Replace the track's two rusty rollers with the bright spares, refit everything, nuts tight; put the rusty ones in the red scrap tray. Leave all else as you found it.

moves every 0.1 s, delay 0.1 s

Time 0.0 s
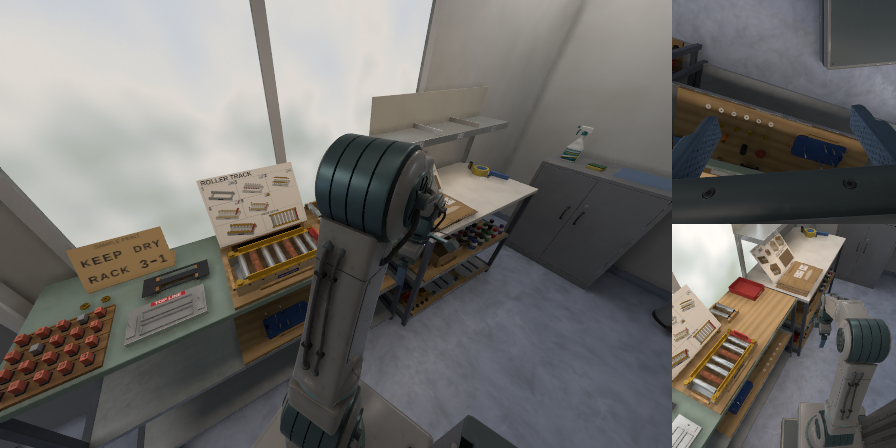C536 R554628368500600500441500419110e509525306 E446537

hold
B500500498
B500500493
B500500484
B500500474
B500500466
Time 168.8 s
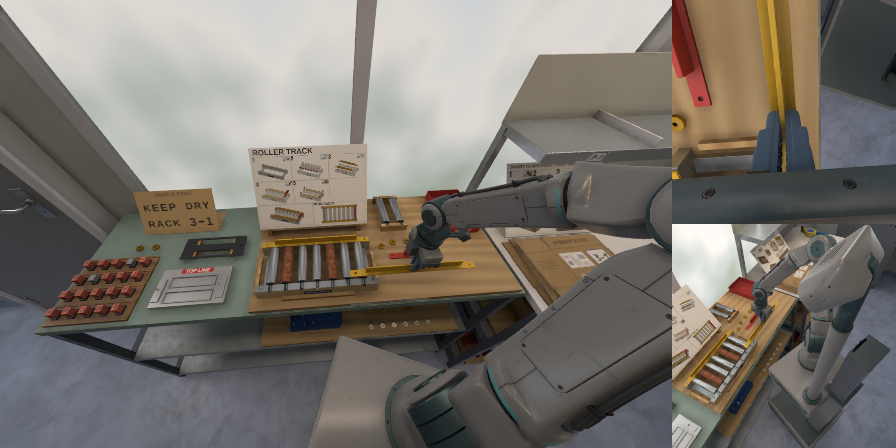C547 R563647344500600500508500400003e586531282 E518548

R570502505e533516487
R561517505
R549534504
R528546503
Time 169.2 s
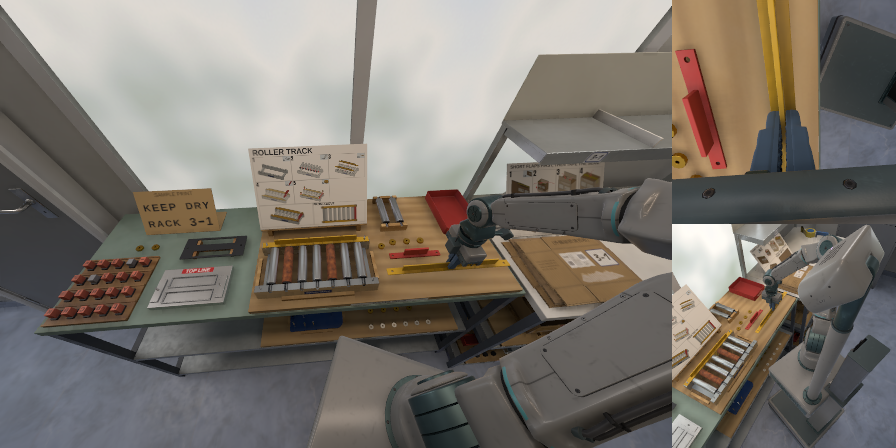C547 R593652346500600500508500400003e602540279 E518548

R510547502
R499540500
R497530500
R499520500
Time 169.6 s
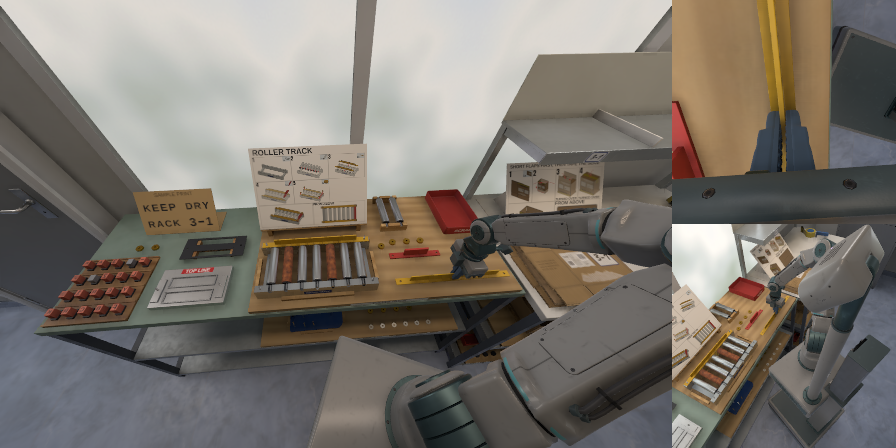C547 R598668347500600500508500400003e607547285 E518548

R499513500
R499507500
hold
hold
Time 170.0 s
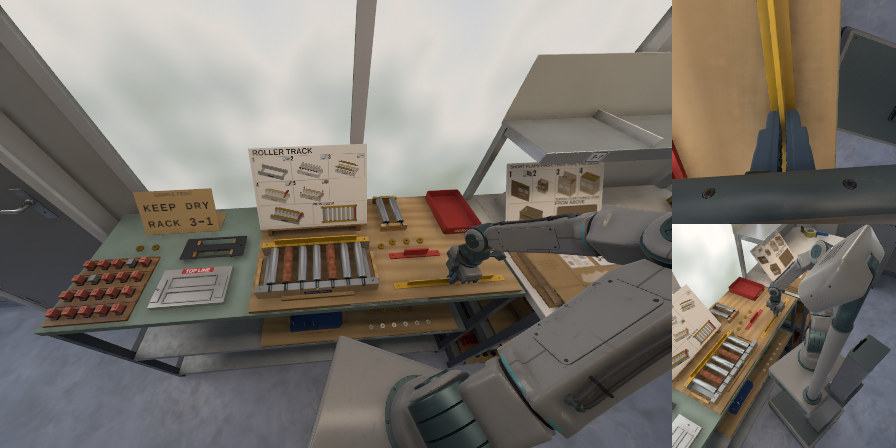C547 R598674347500600500508500400003e609550289 E518548

R500499500
hold
hold
hold
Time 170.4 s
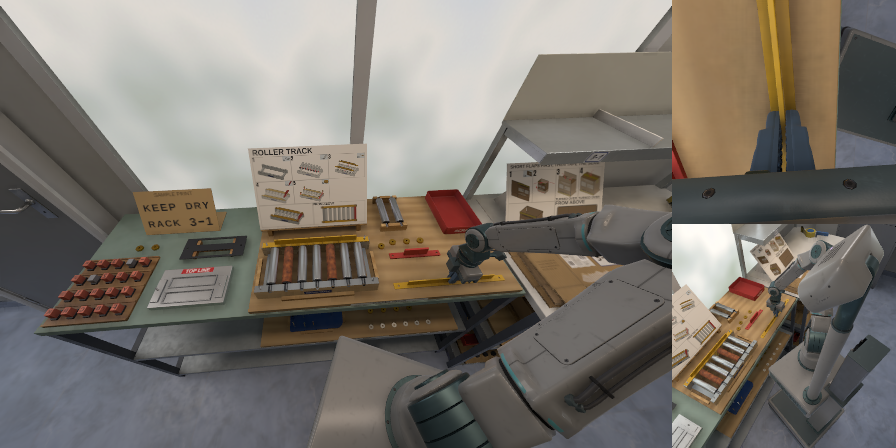C547 R598674347500600500508500400003e608550289 E518548

hold
R500500501500500500527
hold
hold
hold
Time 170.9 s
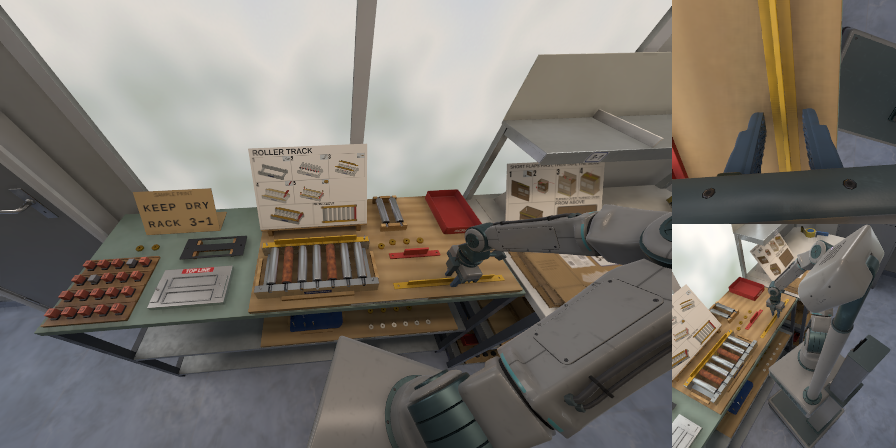C547 R598674347500600500508500400030e609550289 E518548

R499498499
R499490499
R499477500
R500461500
R494452502500500500495
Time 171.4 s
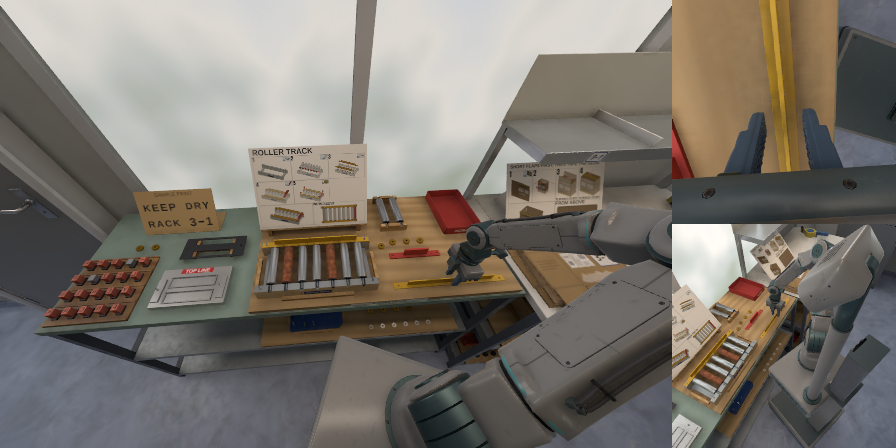C547 R598670347500600500508500400030e607548286 E518548

R474456507
R453468514
R438484518e477490518
R433494520
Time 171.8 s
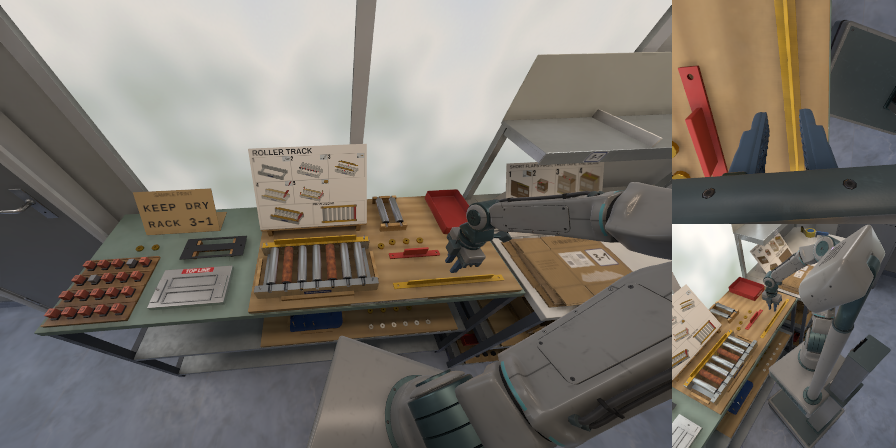C547 R586652350501600500508500400025e596538284 E518548

R431500519
R431500520
R431500519
R432500519
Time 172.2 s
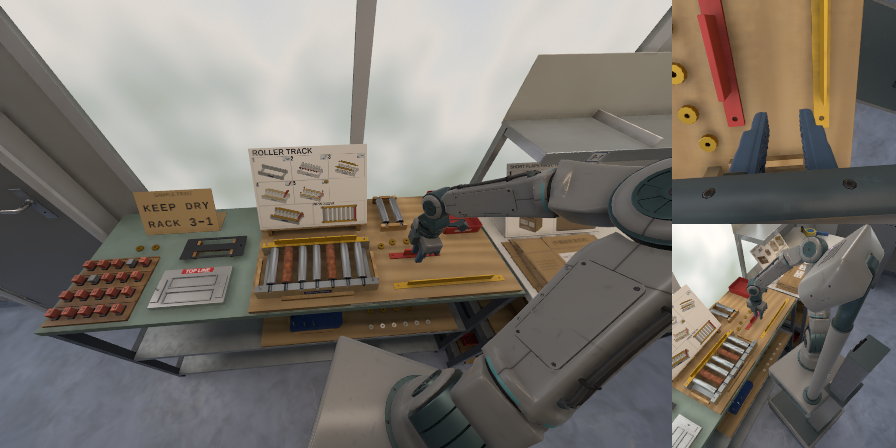C547 R558652358501600500508500400025e586538298 E518548

R431500519
R431500520e472512536
R431500520e470514535
R432500520e467516534
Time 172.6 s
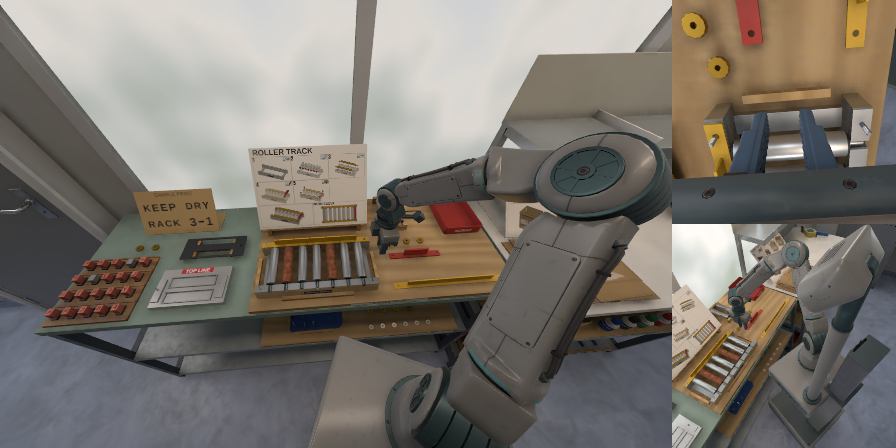C547 R531652366500600500508500400025e574543313 E518548

R431500520e462517533
R431500519e461519531
R434501519
R440501517
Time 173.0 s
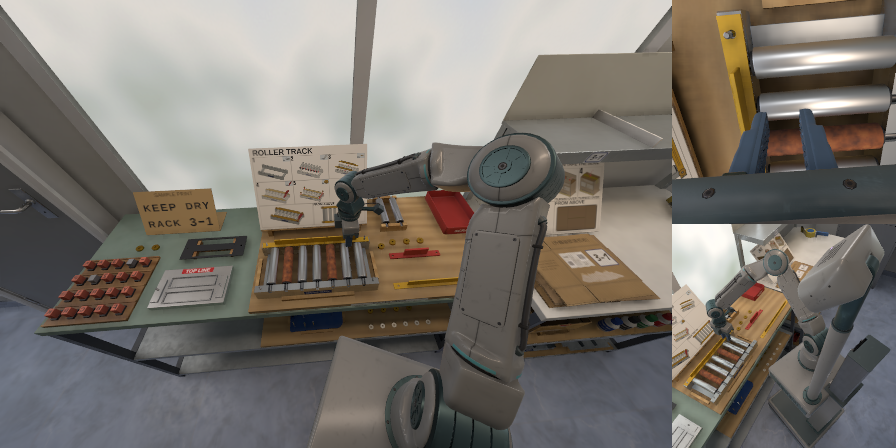C547 R503652374500600499508499400025e558550325 E518548

R451500514
R463501510
R475503507
R483504505
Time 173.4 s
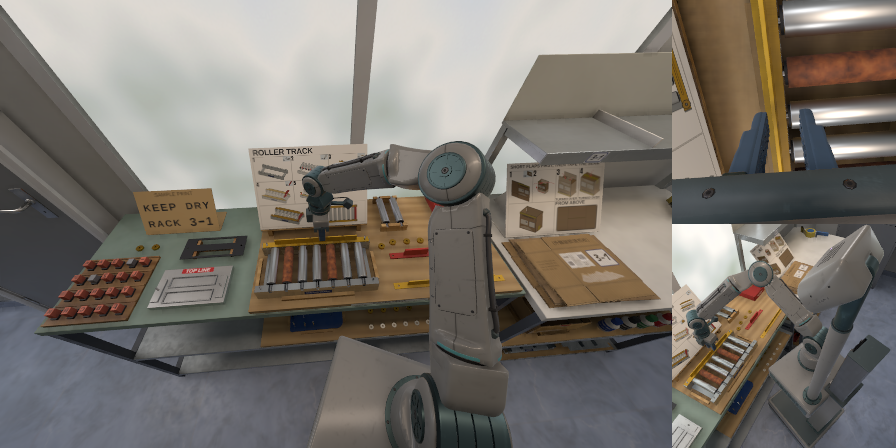C547 R484652379500600499508499400025e546556331 E518548

hold
R498501501
hold
hold
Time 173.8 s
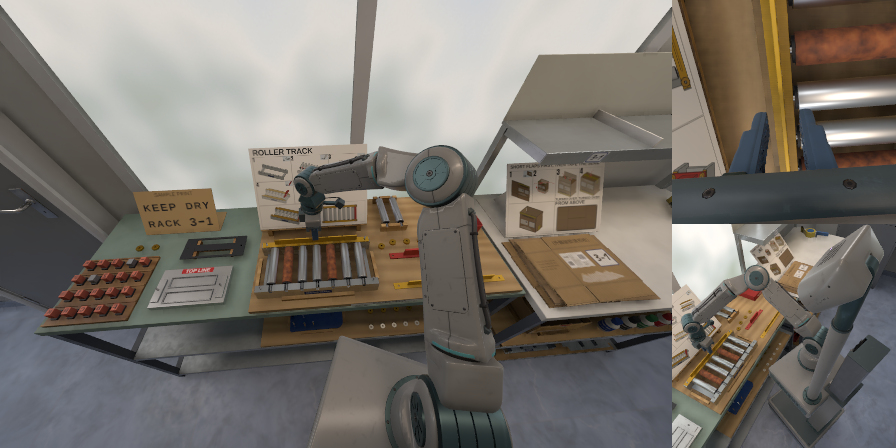C547 R481653380500600500508500400025e545557332 E518548

R500505500
R500511500
R500515500
R500515500
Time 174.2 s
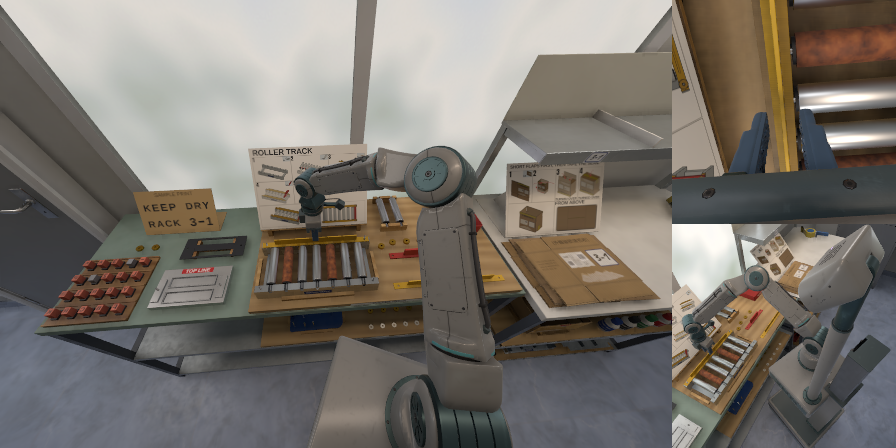C547 R481655380500600500508500400025e544558333 E518548

R500513500
R500510500
R500506500
hold
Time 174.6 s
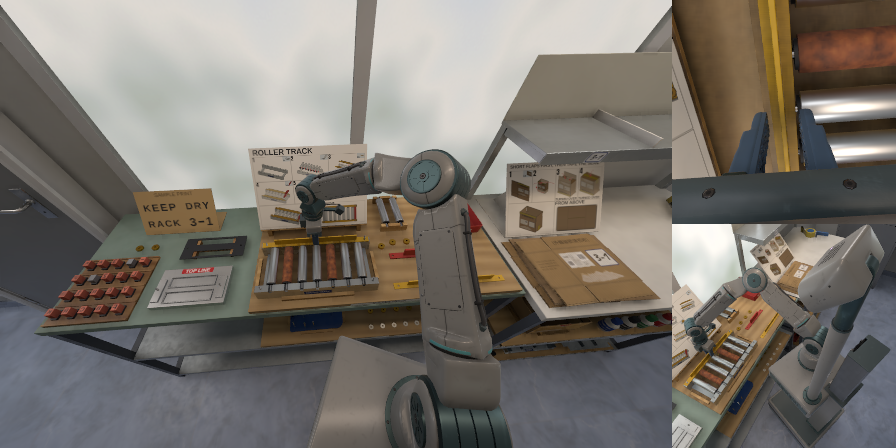C547 R481661380500600500508500400025e544561334 E518548

hold
R501500500500501500475
hold
R500500500500500500500
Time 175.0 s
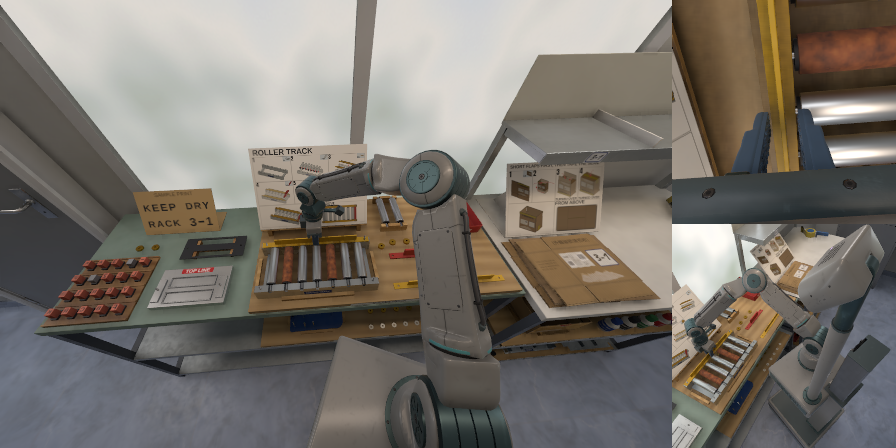C547 R481661380500600500507500400003e544561334 E518548

hold
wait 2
R500497500
R500494500
R500489500
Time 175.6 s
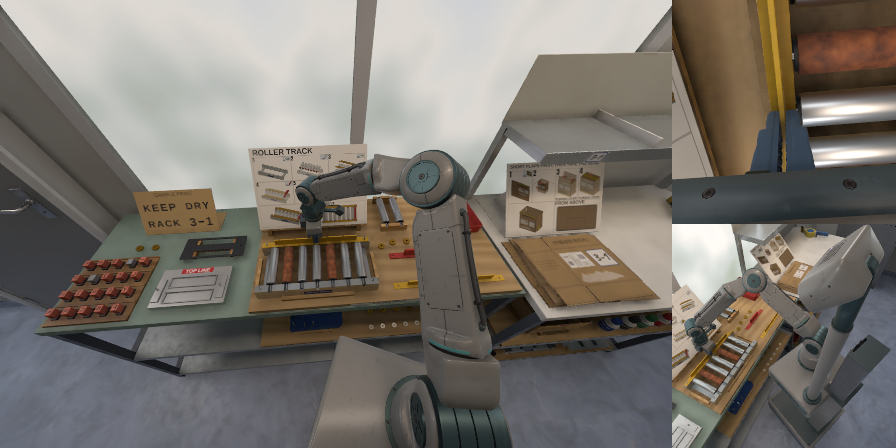C547 R481660380500600500508500400003e544560334 E518548

R500485500
R500480500e504493496
R501477500e506492495
R508477498
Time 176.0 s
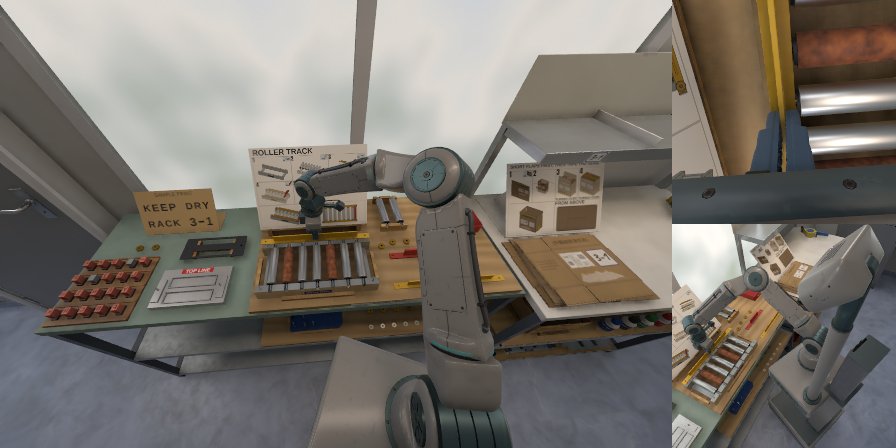C547 R481655380500600500508500400003e545559333 E518548

R519480497
R536485494
R551491492
R562496490
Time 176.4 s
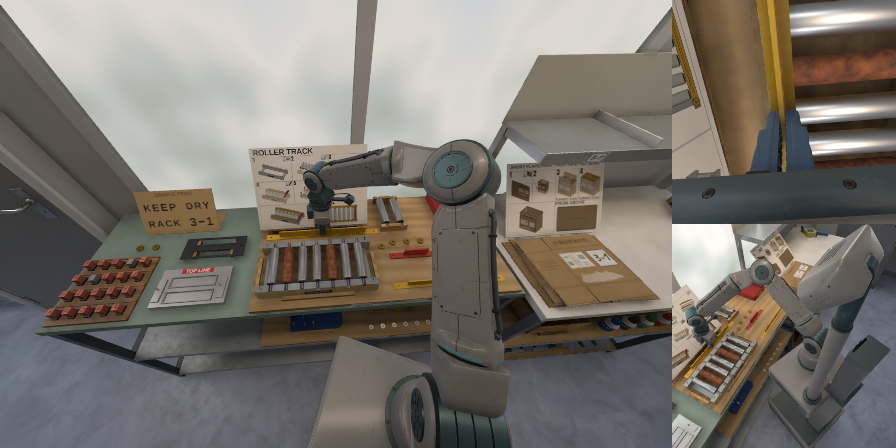C547 R491648379500600500508500400003e551553329 E518548

R566498489
R567499489e541486475
R567499489
R567499490
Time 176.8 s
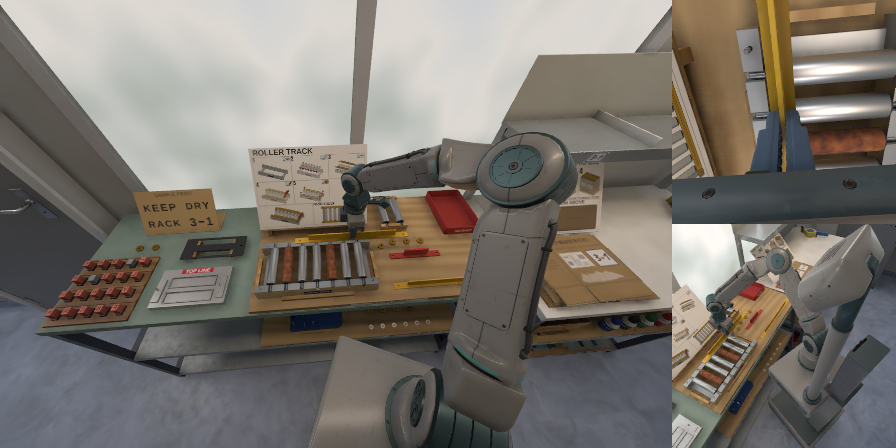C547 R520648374500600500508500400003e570545316 E518548

R566499490
R567499489
R567499489
R567499489e531497472
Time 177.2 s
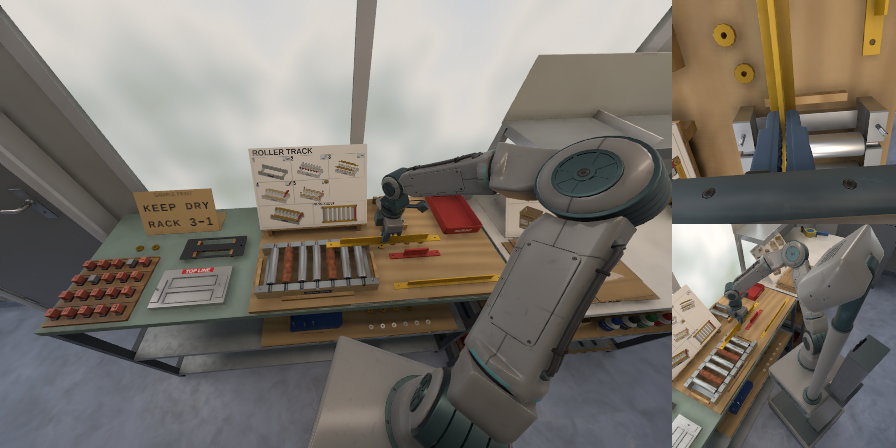C547 R544648370500600500508500400003e580542308 E518548

R566499489500500500500e531500473
R566499489
R567499489
R567500490
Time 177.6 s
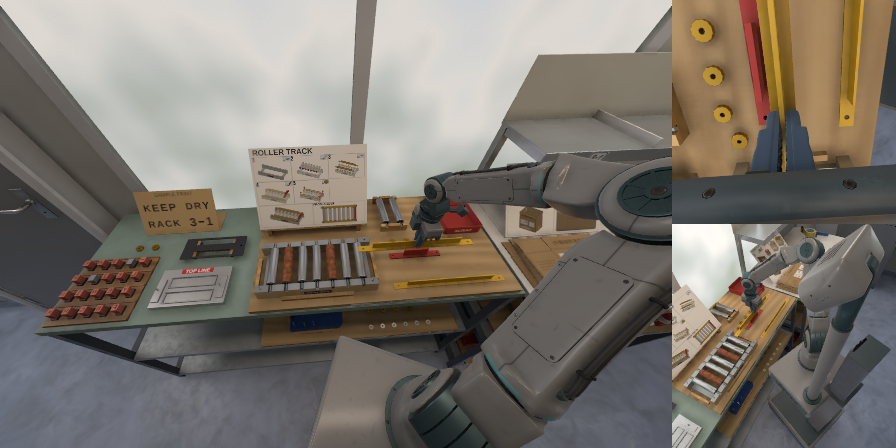C547 R574648365500600500508500400003e595541294 E518548

R564505490
R552523492
R536541494
R518548497e520526513
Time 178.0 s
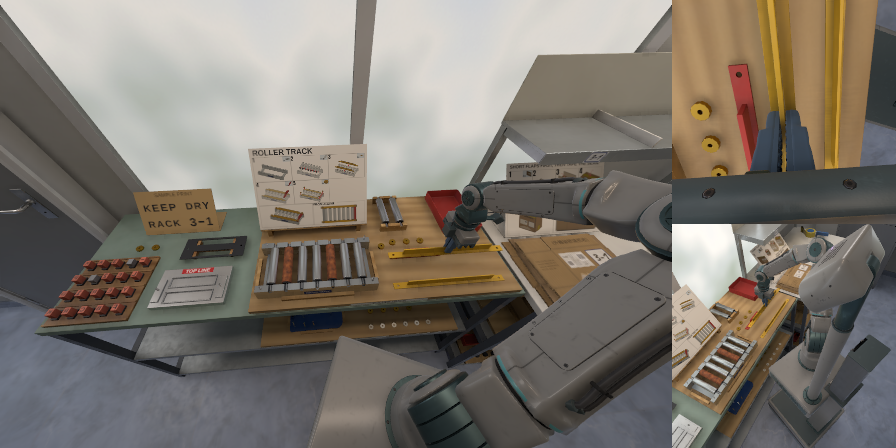C547 R595656362500600500508500400003e604547291 E518548

R506543499
R499534500
R498525500
R499517500
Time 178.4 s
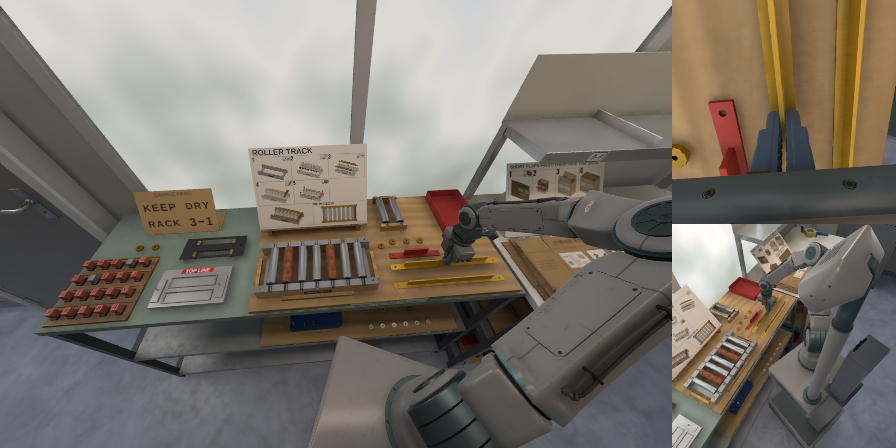C547 R597671362500600500508500400003e608555296 E518548

R500512499
R500506500
R499502500
hold
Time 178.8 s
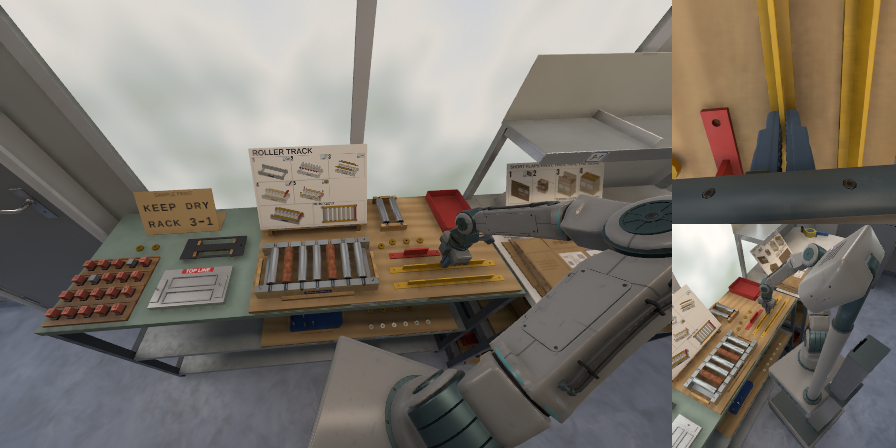C547 R597674362500600500508500400003e609556298 E518548

hold
R500499500
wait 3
R500500500500500500527
hold
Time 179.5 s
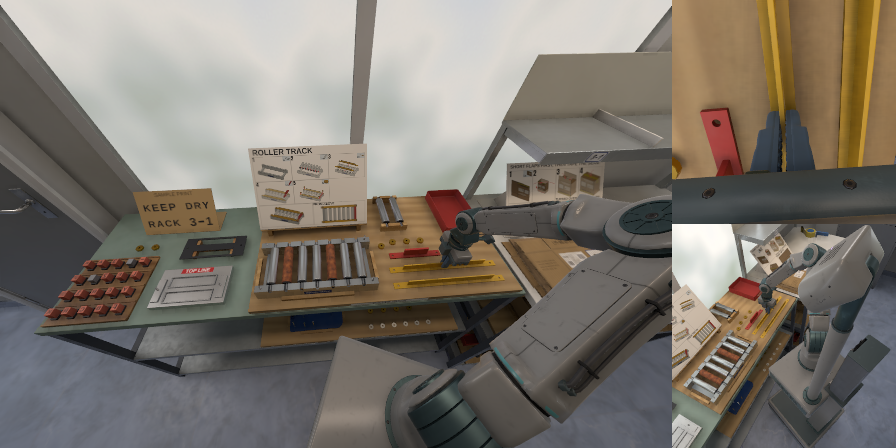C547 R597674362500600500508500400003e609556298 E518548

hold
hold
R500497500
R499489500
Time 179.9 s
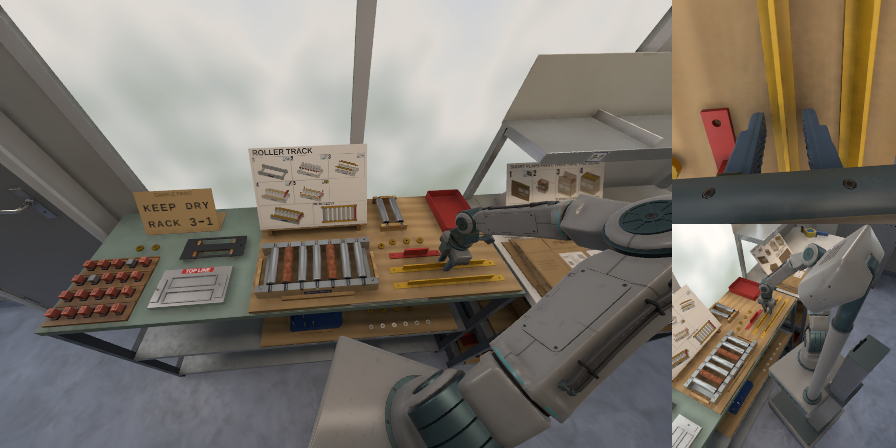C547 R597673362500600500508500400030e609556298 E518548

R499477500
R499463500500501500500
R490457499501503500510
R469462497502507500500
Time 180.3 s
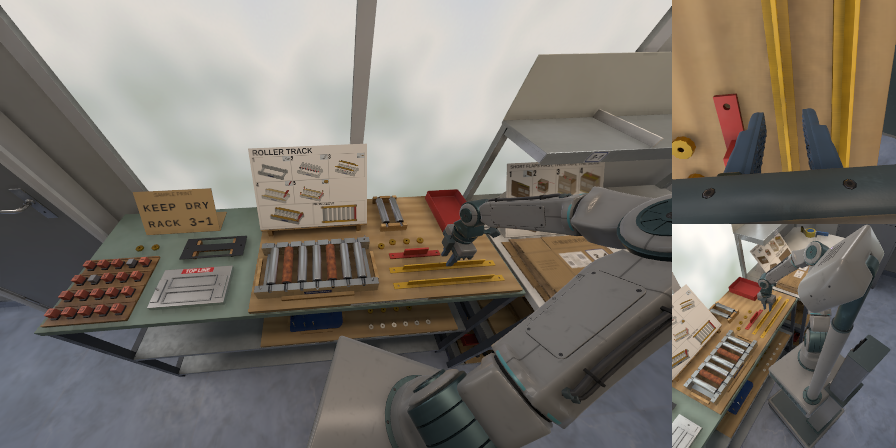C547 R596661362500600501506501400032e605548292 E518548

R448474496502511501500
R436488495503517501500
R433496495505522502500e462478507
R432500494506528503500e457479508
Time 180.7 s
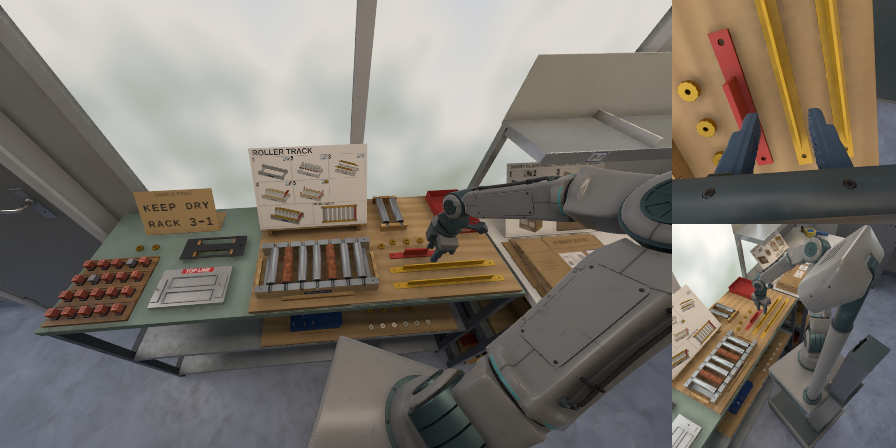C547 R573654360500600506484506401040e591538292 E518548

R431499495507533504500e452480508
R431500496508539505500
R433499496509541507500
R439499496509539508500
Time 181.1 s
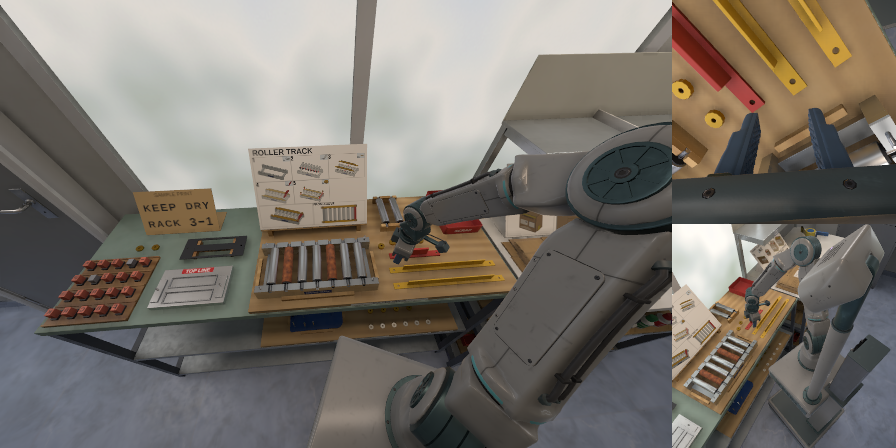C547 R545654358499598517438513422040e569530295 E518548

R444499496508536509500
R446499497506532509500
R445499497506529508500
R444500496505526508500
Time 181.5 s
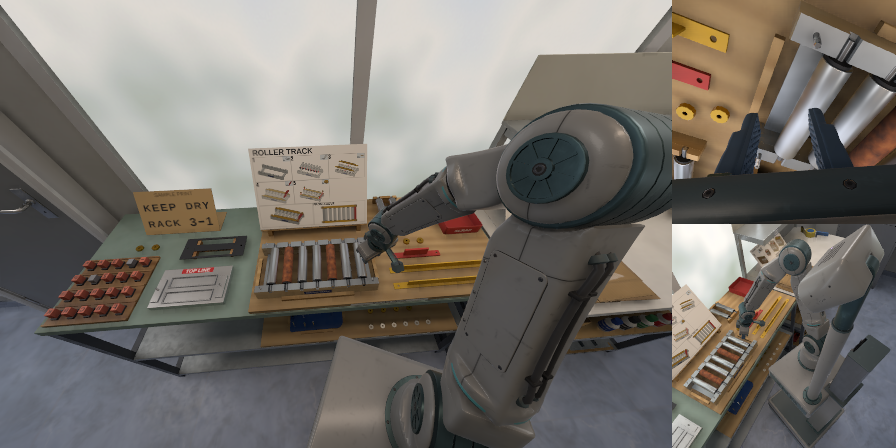C547 R523654357498596528409510459040e548526295 E518548

R442500495505523508500
R445501496504520507500
R454503496504516506500e465504499
R466507497503511504500e473506502
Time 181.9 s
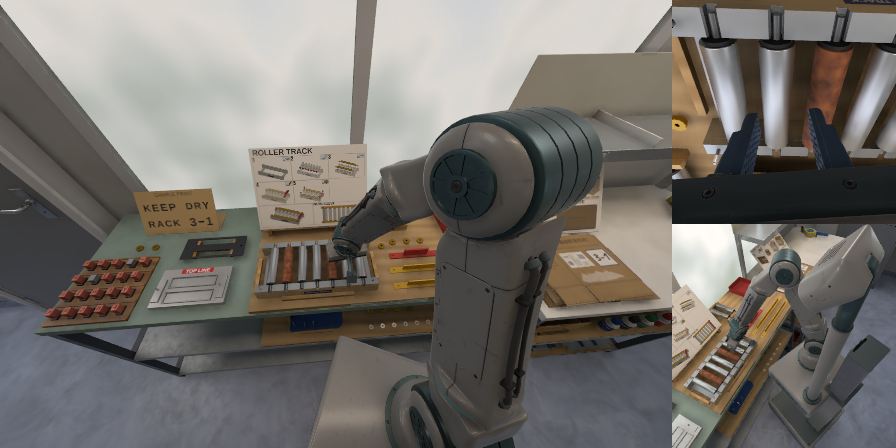C547 R502654355498594534401502487040e531527294 E518548

R480511498501506503500e479506504
R490511499e484506504
R496506500e492503502
R499502500501500500500e498501501
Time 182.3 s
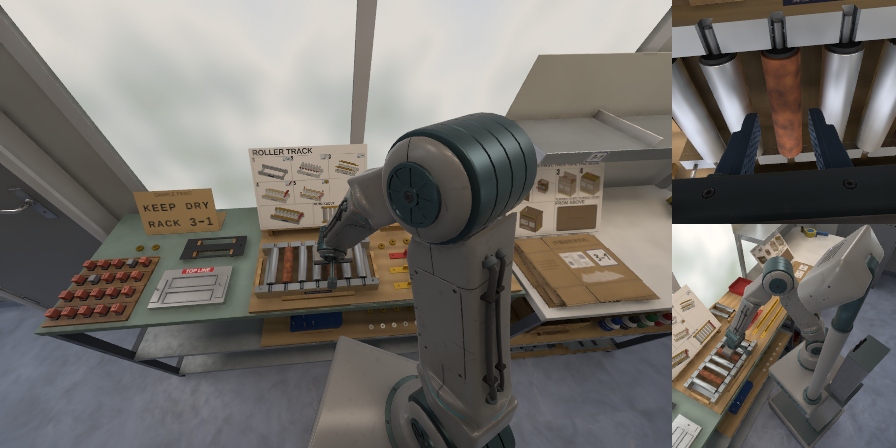C547 R496658355497594535400500492040e525529295 E518548

hold
hold
hold
R500506499
R500513500
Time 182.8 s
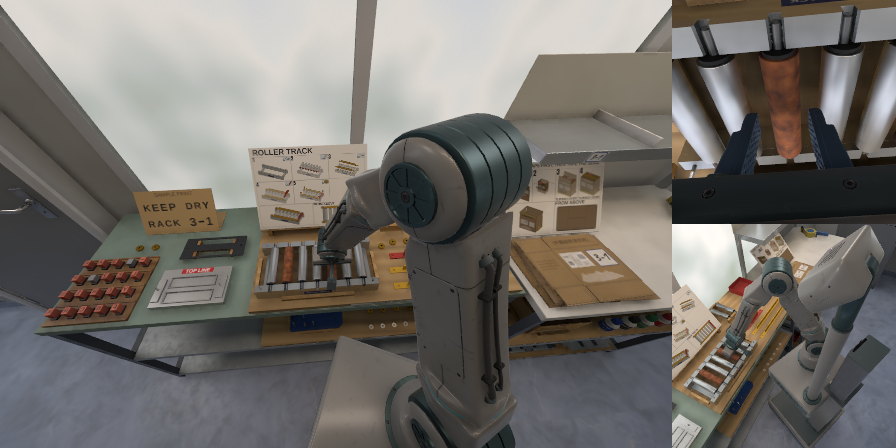C547 R496658355497593536400500492040e524529295 E518548

R500519500
R500519500
R500517499
R500513499
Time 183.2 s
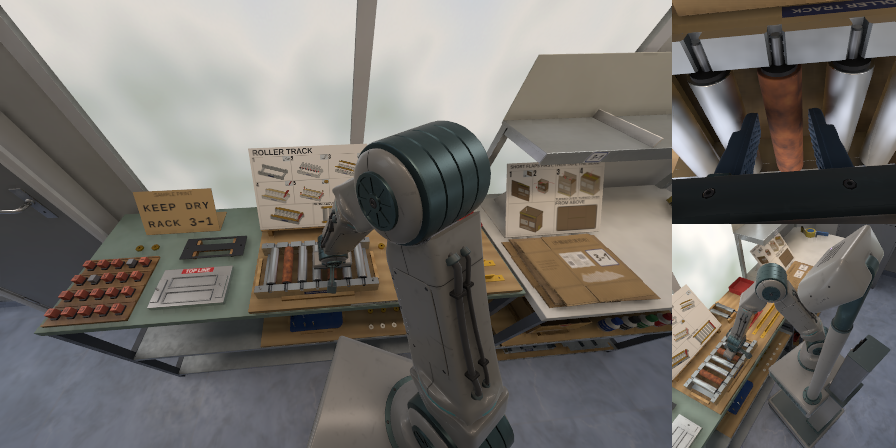C547 R496665355497593536400500492040e514533297 E518548

R500507500
hold
hold
R501500500500500500460
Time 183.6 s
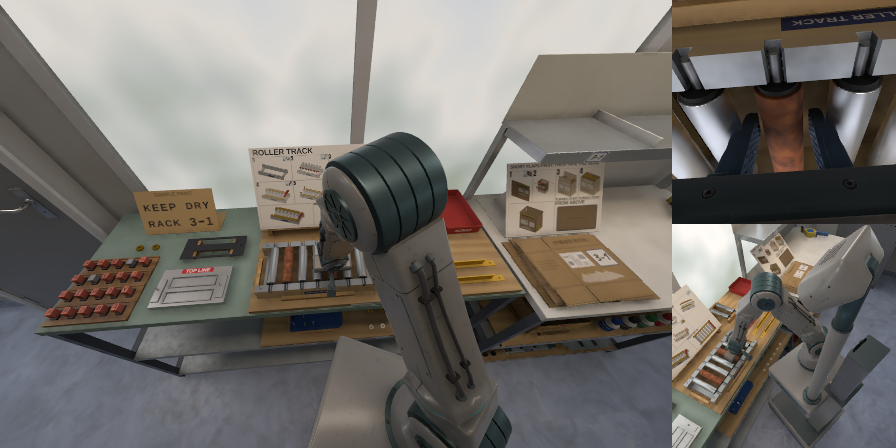C547 R496668355497593536400500492040e511535296 E518548

hold
hold
hold
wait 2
R500494500
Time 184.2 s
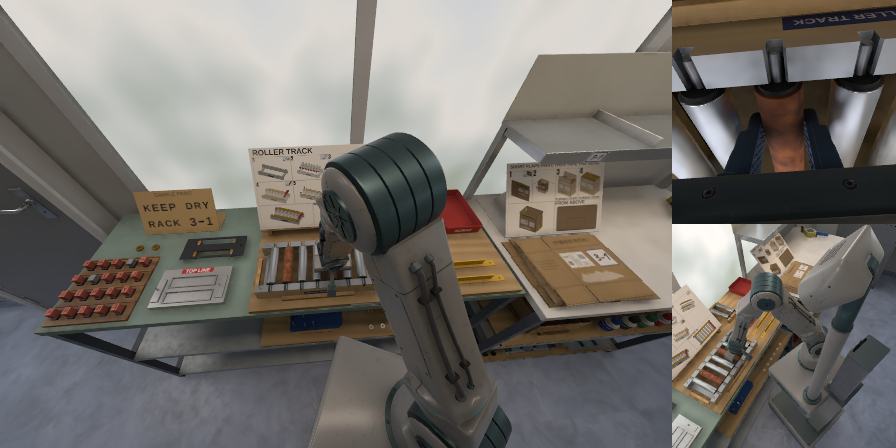C547 R496668355497593536400500492031e510535296 E518548

R500488500
R501478500
R503471501
R515467508
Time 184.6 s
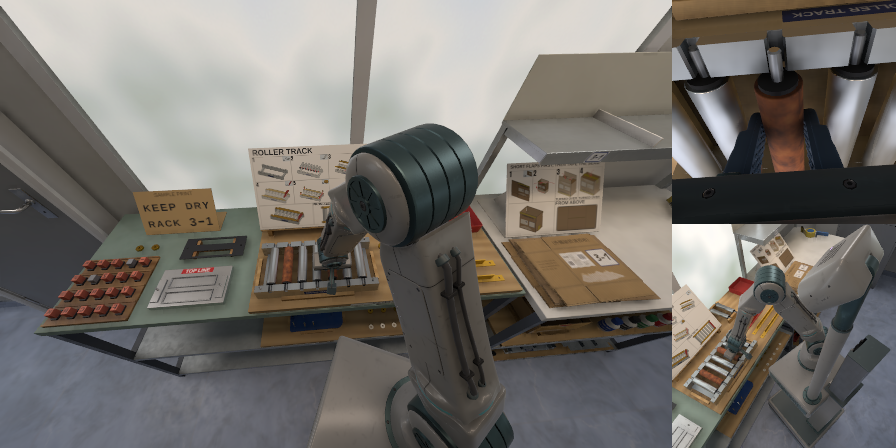C547 R496662355497593536400500492031e522530296 E518548

R532469517
R549480525
R558491530
R561498532
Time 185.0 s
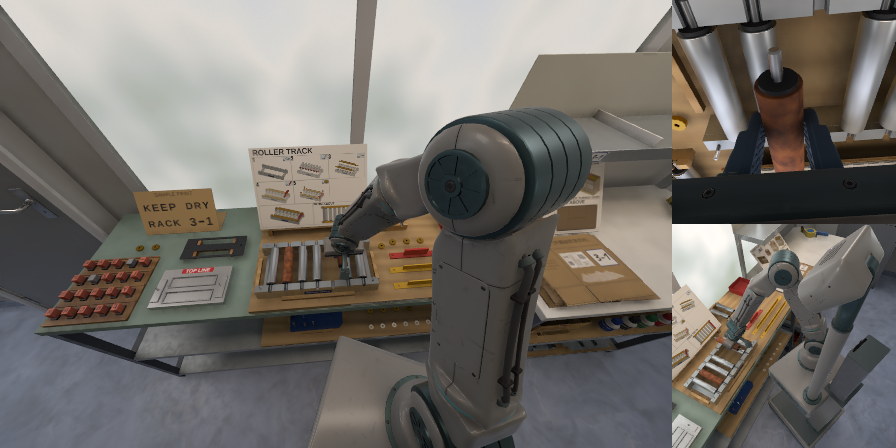C547 R510652362497593536400500492031e539527296 E518548

R562499532
R563499531
R564500531
R563500532
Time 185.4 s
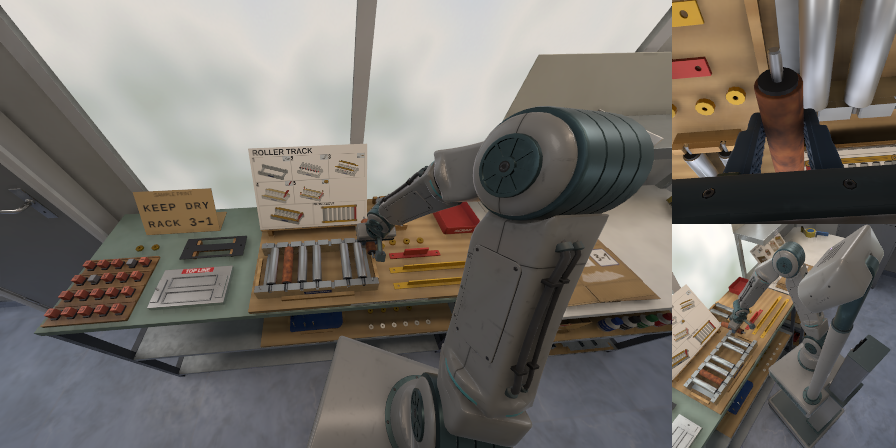C547 R534652375497593536400500492031e557530301 E518548

R563500532
R562499532
R562499531
R562499532
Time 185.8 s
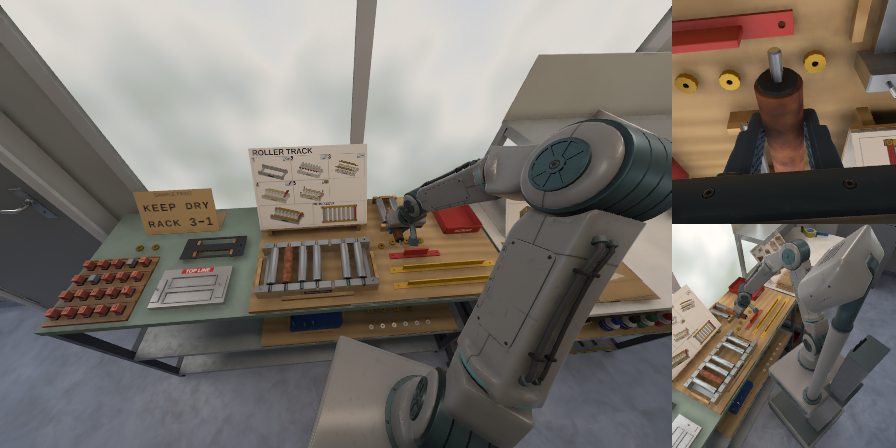C547 R556652386497593535400500492031e571535304 E518548

R562500532
R562500532e544530507
R562500531
R563499531
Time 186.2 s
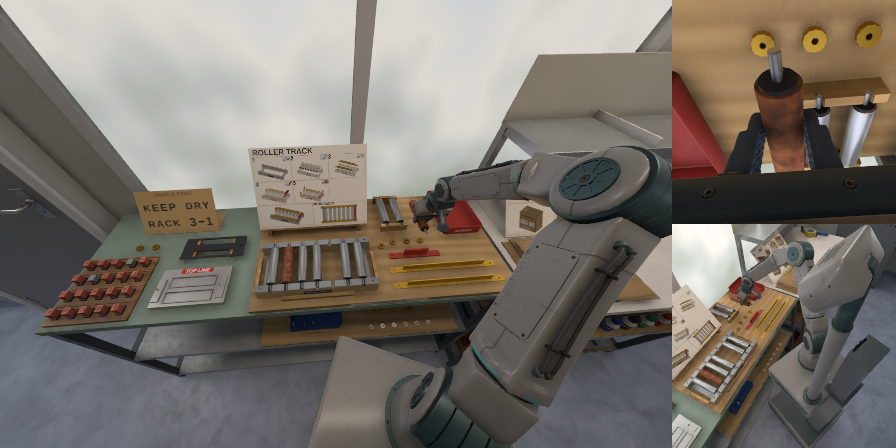C547 R585652400497594535400500492031e593549307 E518548

R562500531
R561500532
R561500532
R560500531
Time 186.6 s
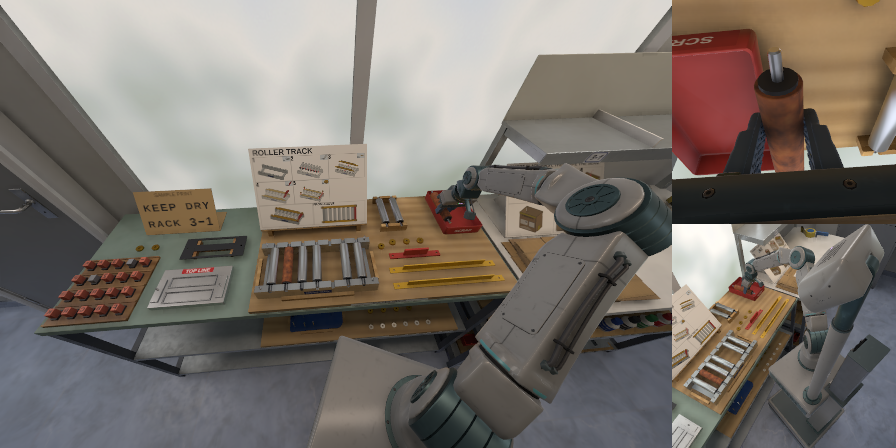C547 R609652413497594535400500492031e604565312 E518548

R555501529
R543506523
R530512516
R517515509
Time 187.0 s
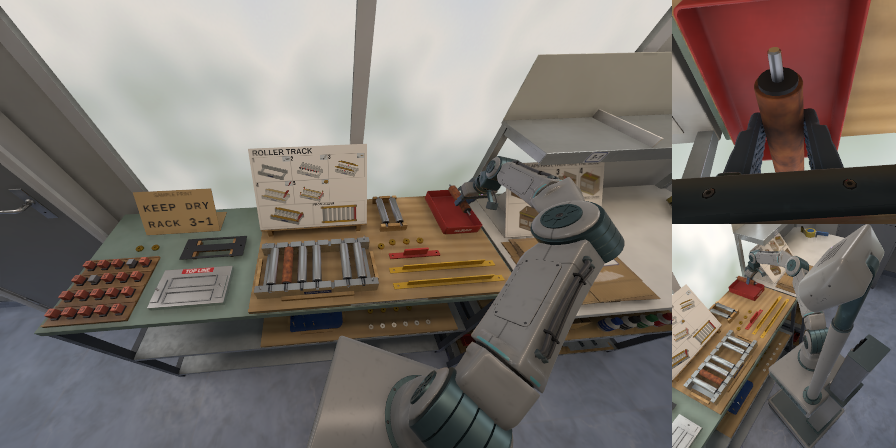C547 R630654423497594535400499492031e607582320 E518548

R508514505
R502509502
hold
hold
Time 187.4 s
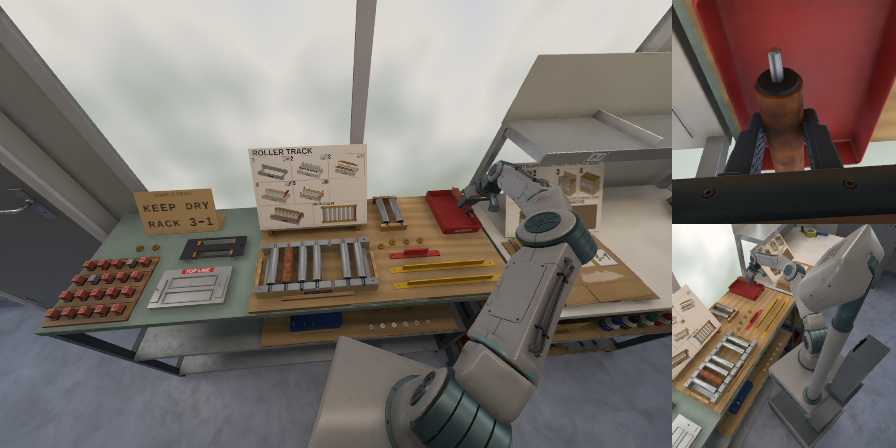C547 R633659425497593536400500492031e607586322 E518548

hold
R501507501
R501515502
R500523502
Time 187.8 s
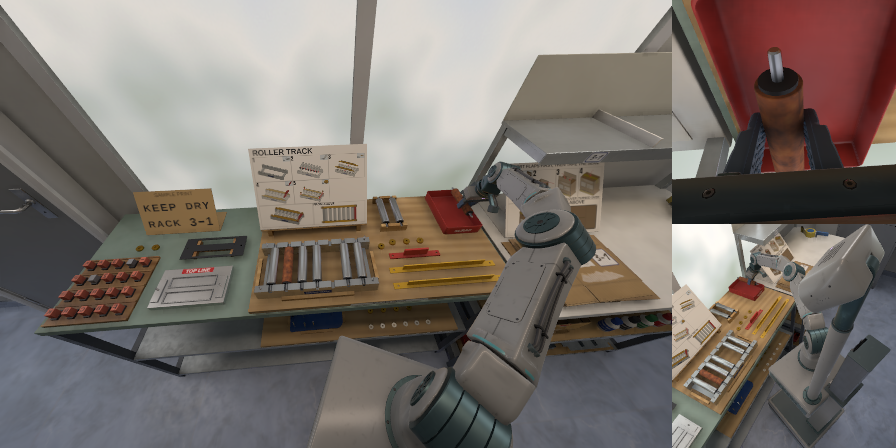C547 R633662425497593536400500492031e608588323 E518548

R500524501
R500523499
R500519500
R500514500
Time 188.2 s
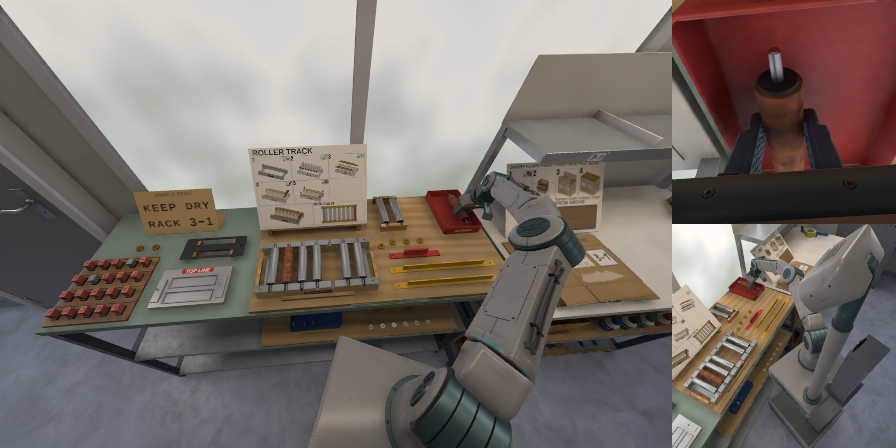C547 R633670425497593536400500492031e608592324 E518548

R499510500
R500504500
hold
hold
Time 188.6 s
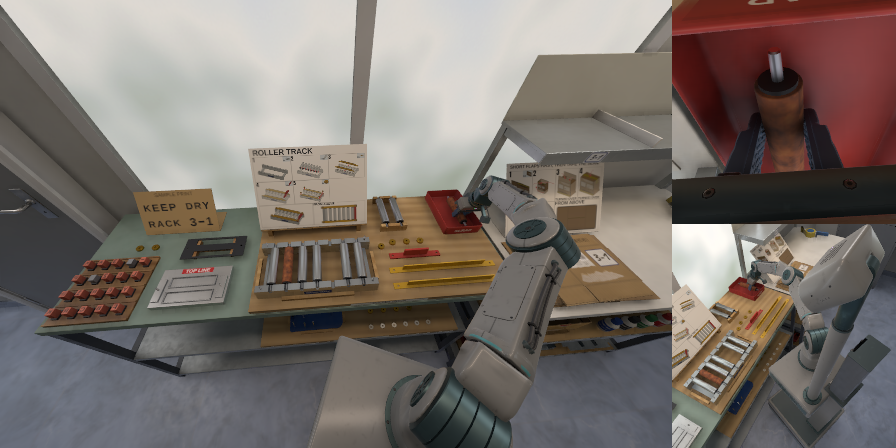C547 R633673425497593536400500492031e608594324 E518548

R500500500
hold
hold
hold
R500499500
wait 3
R500500500500500500510
R500500500500500500508
hold
hold
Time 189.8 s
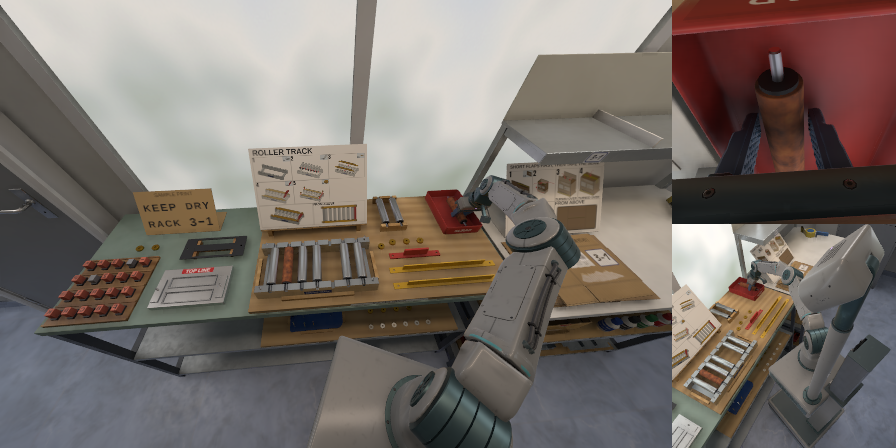C547 R633673425497593536400500492039e608594324 E518548

R500498500
R500490500
R498480500
R492467499
